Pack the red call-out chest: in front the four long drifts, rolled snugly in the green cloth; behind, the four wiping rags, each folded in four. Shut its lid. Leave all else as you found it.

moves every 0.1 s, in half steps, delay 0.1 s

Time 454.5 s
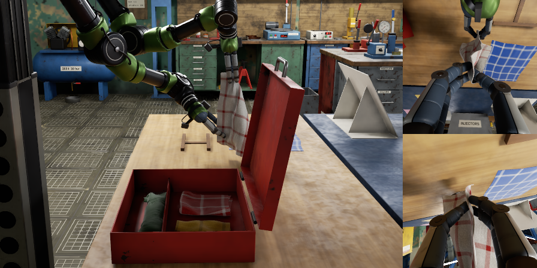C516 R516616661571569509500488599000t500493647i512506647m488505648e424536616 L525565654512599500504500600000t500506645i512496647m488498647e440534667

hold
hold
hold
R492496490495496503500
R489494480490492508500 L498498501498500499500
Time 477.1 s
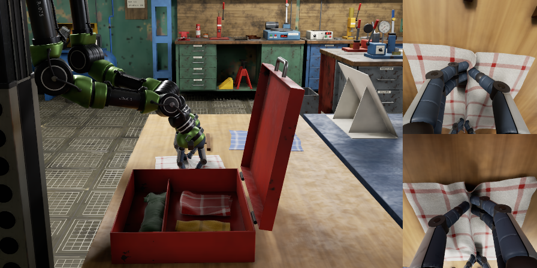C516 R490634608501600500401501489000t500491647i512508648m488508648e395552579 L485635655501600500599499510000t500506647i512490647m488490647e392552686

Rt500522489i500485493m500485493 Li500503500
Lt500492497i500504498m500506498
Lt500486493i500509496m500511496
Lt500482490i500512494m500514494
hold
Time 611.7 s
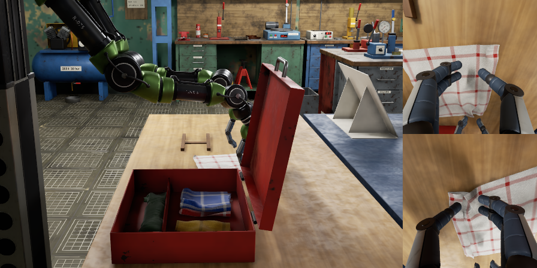C516 R539628609500600500400500500030t500476646i512523646m488523647e440551588 L533624660500600500600500501030t500524645i512477647m488477647e430558676

R480472499500488500500 L471486498500482500500
R473474499500488500500 L466486495500480500500
R473476499500490500500 L466486495500482500500
R473480499500492500500 L468488495500484500500
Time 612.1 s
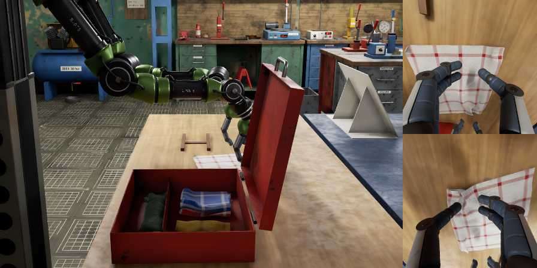C516 R537623609500600500400500494030t500476646i512523646m488523647e436554587 L529622660500600499600500510030t500524645i512477647m488477647e426560676

R480486499500494500500 L476490498
L486496498500494500500
R494496500
hold
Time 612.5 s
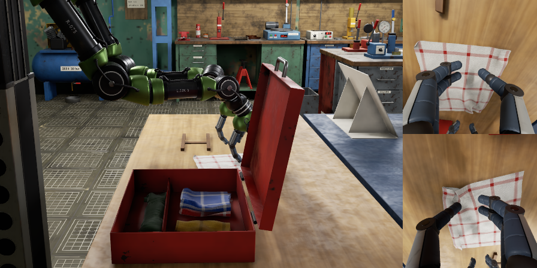C516 R533621609500600500400500490030t500476646i512523646m488523647e432556586 L525621659501600499599500517030t500524645i512477647m488477647e423561676

L498498499
hold
R498502501 L496502499
R497522503 L496522499
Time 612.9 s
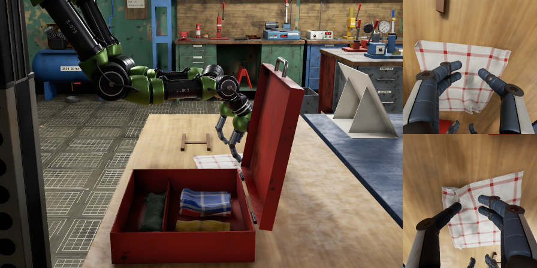C516 R533621609500600500401500490030t500476646i512523646m488523647e432556586 L525621659500600500598500517030t500524645i512477647m488477647e423561676

R498544506500498500500 L498544499
R500560508 L499560498
R500564508 L501564498
R500548506 L499548498
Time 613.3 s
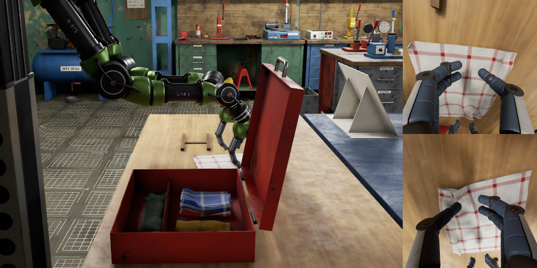C516 R533628610500600500401500489030t500476646i512523646m488523647e433556586 L525628659500600500599500517030t500524645i512477647m488477647e423561676

L498526499500500500500
hold
hold
hold
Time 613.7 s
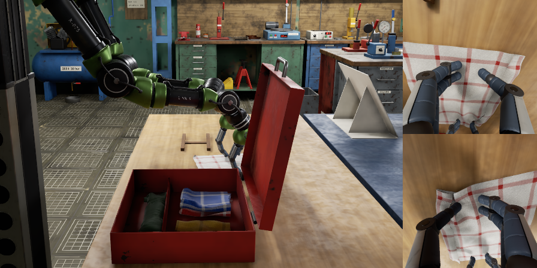C516 R534633611500600500401500489030t500476646i512523646m488523647e435554587 L525633659500600500599500517030t500524645i512477647m488477647e424560676

hold
R498500499 L498500499
R498502499 L498504499
R498506499 L498506499
R498508499 L498508499
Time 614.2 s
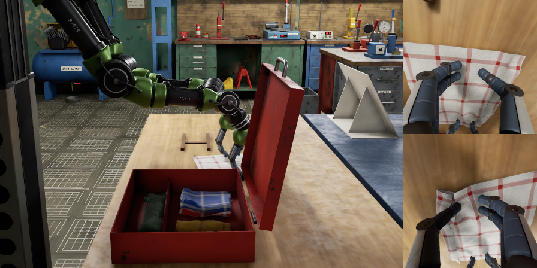C516 R534633611500600500401500489030t500476646i512523646m488523647e435554587 L525633659500600500599500517030t500524645i512477647m488477647e424560676

R498510499 L498510499
R498510499 L498510499
R498508499 L498508499
R496508499 L498506499
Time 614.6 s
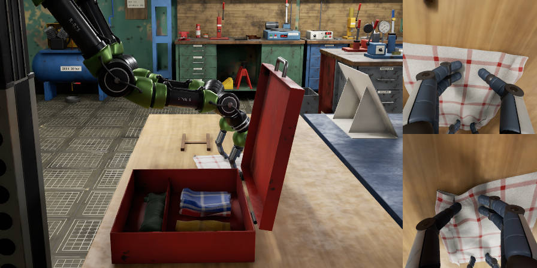C516 R534634611500600500401500489030t500476646i512523646m488523647e436554587 L525635659500600500599500517030t500524645i512477647m488477647e425560676

hold
hold
Rt500499500
hold
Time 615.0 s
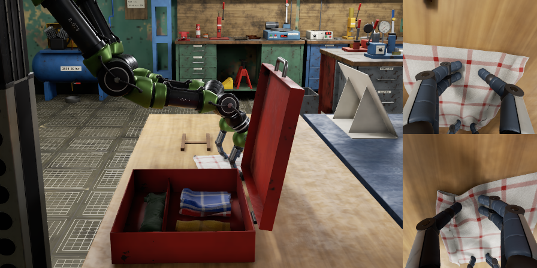C516 R534635611501600500401501489029t500477645i512523646m488523647e436554587 L525635659500600500599500517030t500524645i512477646m488477646e425560676

Li500499501
Rt500498501 L498506501
Rt500503501i500496500m500495500 Lt500495500i500504500m500504500
hold
Rt500504500i500496500m500495500 Lm500504500
Rt500505500i500496500m500495500 Lt500495500i500504500m500504500
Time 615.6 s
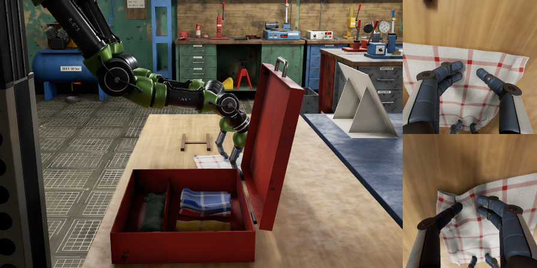C516 R534634611501600500401501489024t500478646i512520646m488519647e436554587 L525635659500600500599500517023t500520645i512480646m488480646e425560676

Rt500505500i500496500m500495500 Lm500504500
Ri500496500m500495500 Lt500495500i500503500m500504500
Rt500504500i500496500m500495500 Lt500495500i500503501m500504501
Rt500504500i500496500m500495500 Lt500495500i500503501m500504501
